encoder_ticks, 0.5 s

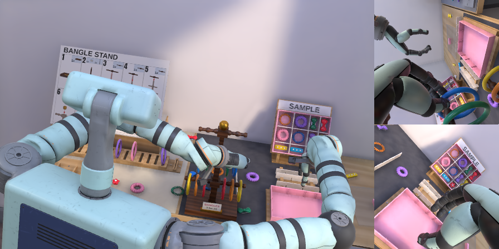R joints 75 74 -52 79 103 -68 25, 654 -359 934, 0 0 -100, 96 28 0, 38, tips 12 14 104, 18 65 106, 3 65 105. L joints 108 18 -86 84 46 -66 48, 598 -164 945, 76 17 -62, -30 95 -11, 4, tips 12 -30 104, 18 -46 105, 3 -47 105. Torso joints 172. Base. Camera -542 -430 1801, 79 31 -53, 41 -91 9
2899,2888,1457,2944,3223,1269,2330,38,12,14,104,18,65,106,3,65,105,3273,2253,1066,3006,2574,1297,2588,4,12,-30,104,18,-46,105,3,-47,105,172,0,0,2048

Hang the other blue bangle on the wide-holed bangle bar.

2899,2888,1457,2944,3223,1269,2330,38,12,14,104,18,65,106,3,65,105,3268,2247,1066,3002,2570,1288,2598,7,12,-29,104,18,-48,106,3,-49,105,172,0,0,2048
